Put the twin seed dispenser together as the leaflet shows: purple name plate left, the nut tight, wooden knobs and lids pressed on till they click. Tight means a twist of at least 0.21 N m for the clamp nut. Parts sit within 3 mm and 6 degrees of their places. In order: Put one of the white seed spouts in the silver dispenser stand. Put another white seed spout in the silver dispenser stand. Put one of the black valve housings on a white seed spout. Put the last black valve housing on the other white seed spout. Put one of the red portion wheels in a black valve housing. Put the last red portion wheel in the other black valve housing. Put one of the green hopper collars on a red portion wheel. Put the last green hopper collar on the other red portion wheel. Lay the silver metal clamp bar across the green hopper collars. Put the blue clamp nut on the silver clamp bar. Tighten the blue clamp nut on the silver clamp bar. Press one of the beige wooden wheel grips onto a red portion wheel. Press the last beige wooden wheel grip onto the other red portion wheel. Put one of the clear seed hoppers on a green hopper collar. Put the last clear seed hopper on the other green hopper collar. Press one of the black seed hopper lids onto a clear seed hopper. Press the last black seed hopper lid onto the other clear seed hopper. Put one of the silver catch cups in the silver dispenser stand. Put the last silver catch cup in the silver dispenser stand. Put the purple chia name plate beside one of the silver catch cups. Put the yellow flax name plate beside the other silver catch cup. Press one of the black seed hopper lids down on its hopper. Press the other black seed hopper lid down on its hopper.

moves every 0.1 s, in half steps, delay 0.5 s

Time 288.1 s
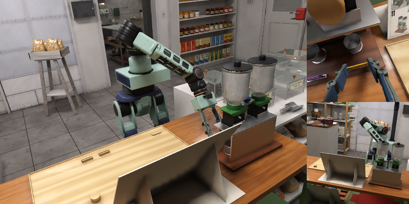C524 R560652480528582450413500451056e471541507

hold
hold
R500500500500500500510
hold
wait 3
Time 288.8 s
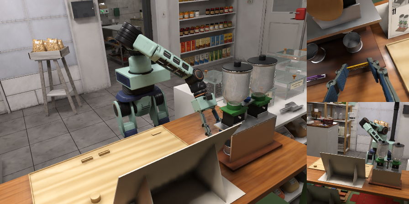C524 R560654480528582451413500451056e471543506

hold
R490472517
R482442536500496497540
R487420540493484490540e444446527
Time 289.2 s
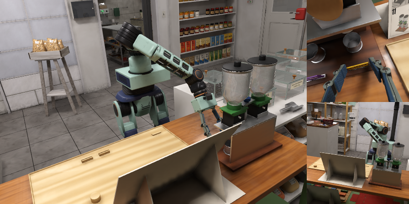C524 R560654480528582451413500451067e471543506

R497406532485474482540e424452532
R508402523479466478540e411464533
R515402518477460474540e401480536
R518396515477458474531e398488541
R518390515478460475500e407488545
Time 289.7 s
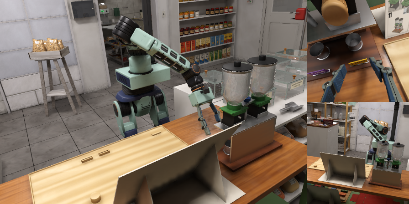C524 R558645485531581451414501449074e468537509

R520382517485470482500e441452559
R518380515494480491500e480416574
R515406513503492500500e512406572
R511432508507502505500e539404574
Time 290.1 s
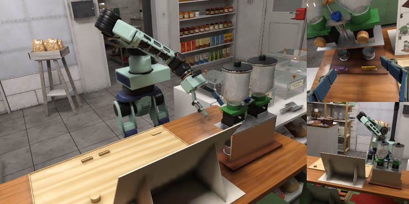C524 R559623490557566451431505428128e450529516

R508446506509506509500e559402586
R508446506509508509500e579396610
R509454509509508509500e600402625
R507464505509508511500e621420634
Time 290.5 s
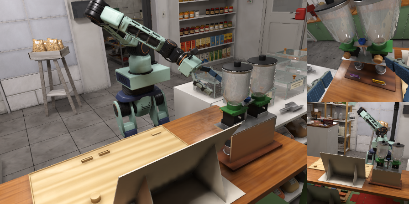C524 R563599494572556458447505415138e438517529

R508468503507508510500e622444625
R507468505507510510500e599468606
R504464505509510509500
R501468506510510510500
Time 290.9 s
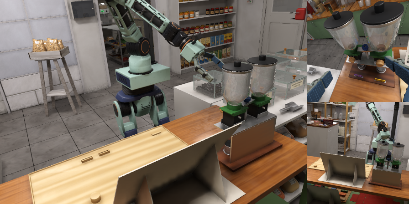C524 R565587496566563459443507418138e450494550

R500468503511512513500
R502466504513516516500
R502458504516520519500
R502454504518520520500
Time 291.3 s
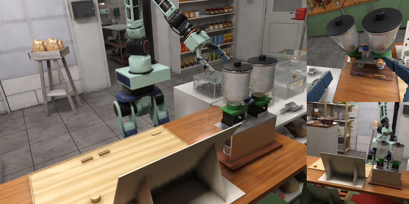C524 R566580497558571460437508423138e475481576

R504448505520522524500
R506440509524528529500
R506448509522526525500
R504462505516518519500
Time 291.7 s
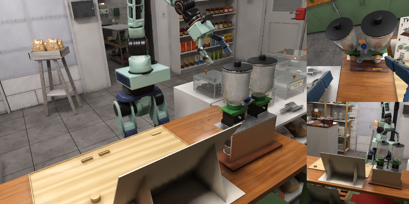C524 R567572498546580462429508430138e479480583

R500478503510510510500
hold
hold
hold
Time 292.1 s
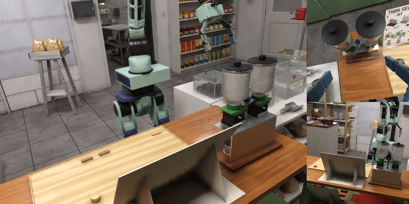C524 R568560500523592469416502446138e481482576

hold
R503500500
R504502501
hold
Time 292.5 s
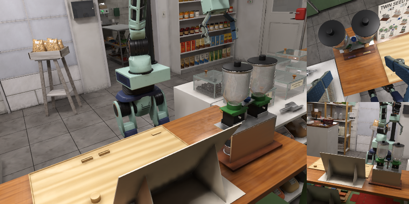C524 R568556500515595473413500452138e485484568

hold
hold
R524494483500500500460
R553490464498500499460
R576490448498500499460
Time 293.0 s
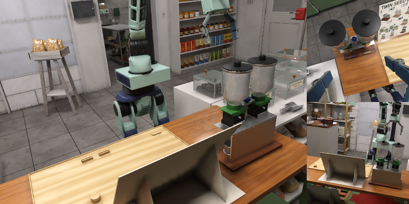C524 R569556500515595473413500451138e485484568

R589484440498500499460
R591482437497500498460
R585486442496498499460
R570496454496500499460
R549510469497500498460
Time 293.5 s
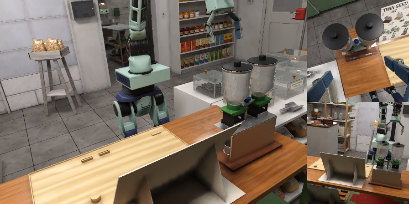C524 R574555497516595473413500451133e488487562

R527524482497500498471
R510534490497500498500
R504524498
R500506500
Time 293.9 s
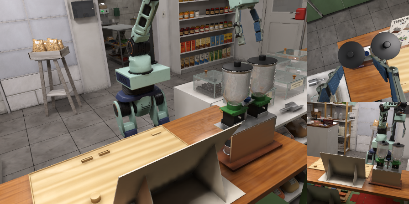C524 R593551483516595472413500451079e507500546

hold
R500500500
R501504498
R501516498
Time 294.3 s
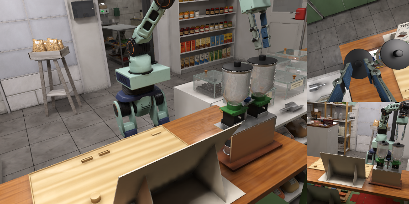C524 R600556479516594471413500451035e514507542

R501530498
R501534498
R502530497
R501526498
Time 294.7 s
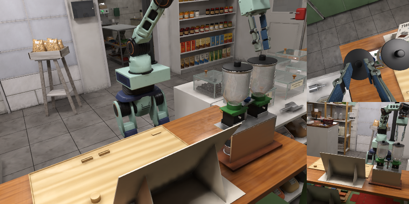C524 R600557479517594470413500451035e513506542

R501522498
R500520497
R501528496
R501528496
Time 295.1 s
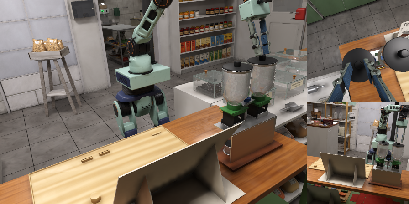C524 R601562478517594470413500451035e513506542

hold
R502528497
R504528498
R504528501
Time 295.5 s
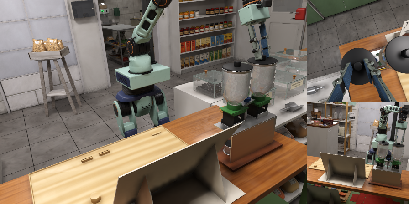C524 R601565478518594470413501451035e512506541

R504528501
R504528501
hold
hold
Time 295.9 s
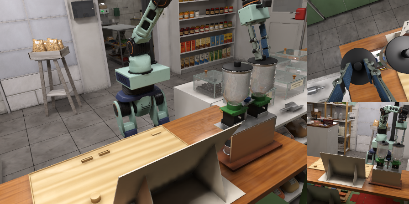C524 R601565478518593470413501451035e512506541

hold
hold
hold
hold
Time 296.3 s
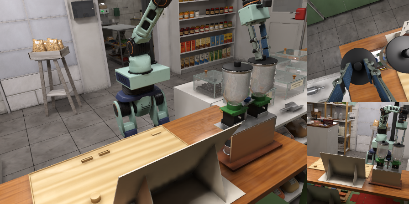C524 R601565479518593469413501451035e512506542

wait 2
R503526500
R500514500
R497500500
R497488498
R497476498
R498466499
R500464500
R500478500
hold
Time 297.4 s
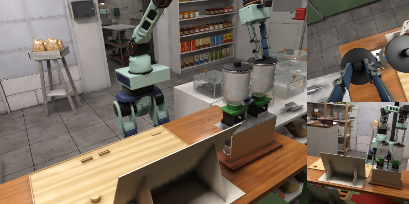C524 R601565479517594470413501451035e512506542

hold
hold
R493474495
R483452490
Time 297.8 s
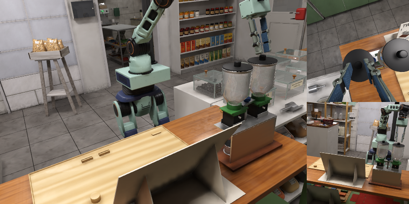C524 R601559478517594470413500451035e514506542

R459460478
R435484464
R412496448
R400500444
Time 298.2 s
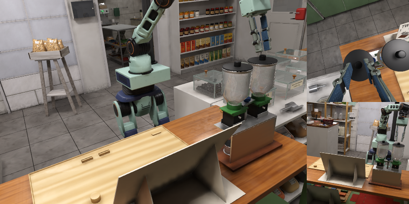C524 R601557478517594470413500451035e514506542

R410506451e436484489
R433516463e454492489
R463532479
R484542491
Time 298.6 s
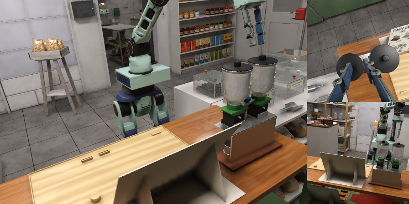C524 R590550472517594470413500451035e509504542

R497528498
hold
hold
hold
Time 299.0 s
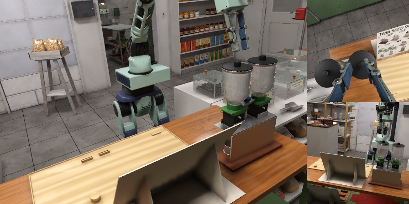C524 R573553462517594470413500451035e496500540

R500500500500498500500
hold
R500508500
R500522503
R500530503
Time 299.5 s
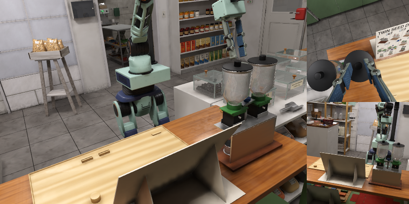C524 R572558461517594470413500451035e494499540

R500528503
R500524503
R500524500
R502520497
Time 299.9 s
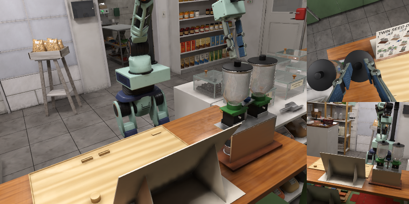C524 R572558461517594470413500450035e494499540

R502526497
R502528497
R502530497
hold
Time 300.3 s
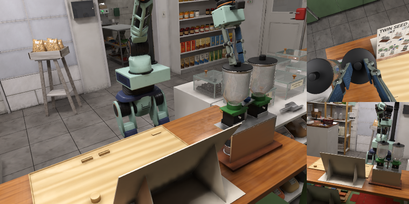C524 R572565462517594470413500450035e493499540

R501530496
R498530496
R496530495
hold
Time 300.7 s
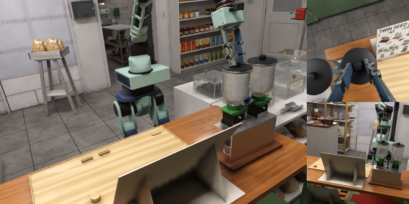C524 R571565462517593469413500450035e493499540

hold
hold
hold
hold
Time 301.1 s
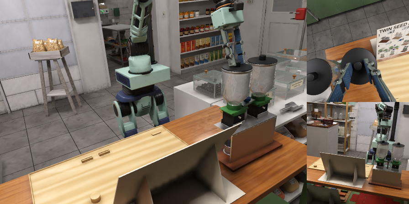C524 R571565462518593469413500450035e493499541

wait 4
R498528496
R500522497
R500508500
R502494501
R504482501
R503470502
R502464501
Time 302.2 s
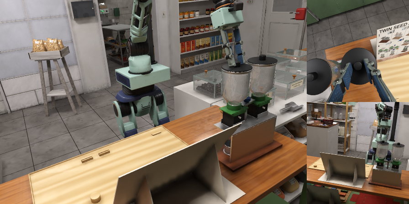C524 R571565462518593469413500450035e492499541

R500470500
R500486500
hold
hold
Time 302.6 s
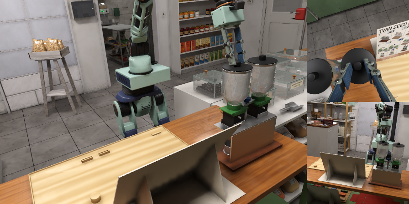C524 R571563462517594470413500450035e493499541

hold
hold
R498500499
hold
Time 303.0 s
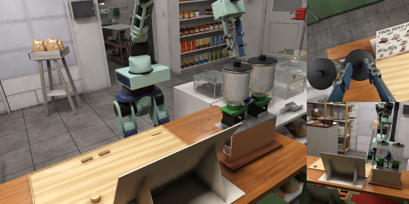C524 R572557462517594470413500450035e494499541

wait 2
R500478507500500500540
R498458516500500500540
R498468538502500501540
R499492560502502501540
R497510584502502501540e473462552
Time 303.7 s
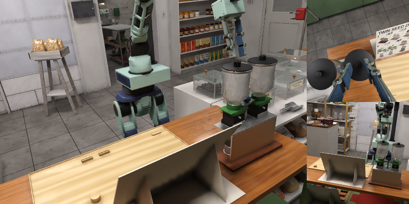C524 R572557462517594470413500450035e494499541

R495514604503500502540e469458564
R494518609503500502540e475460570
R496518600503500502540e480468567
R497516581504500501528e486480554
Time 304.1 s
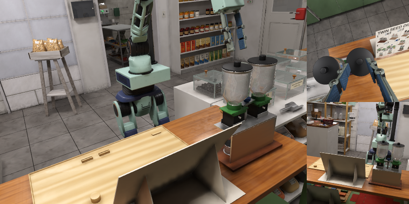C524 R571552466517594471413500450054e493497544

R495510555e492488536
R499506529
R501502508502500501500
hold
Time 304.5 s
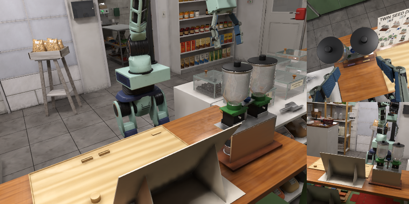C524 R570555490516595472413500451117e486486562

hold
hold
hold
hold
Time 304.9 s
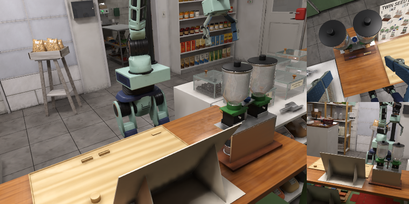C524 R569557500516595472413500451138e485484568

hold
hold
hold
hold
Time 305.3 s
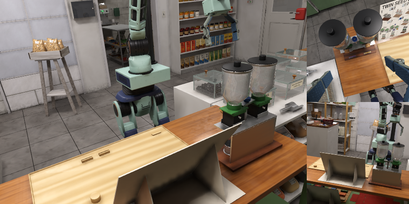C524 R569557500515595473413500451138e485484567

hold
hold
hold
hold
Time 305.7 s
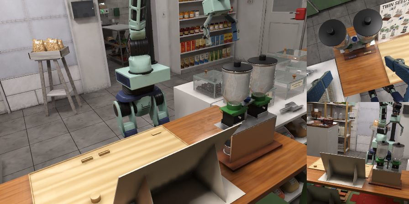C524 R569557500515595473413500451138e485484567

hold
hold
hold
hold
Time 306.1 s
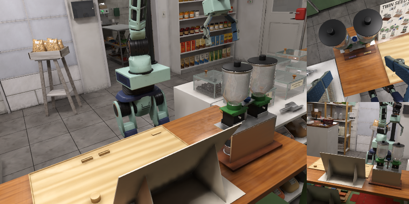C524 R569557500515595473413500451138e485484567

done
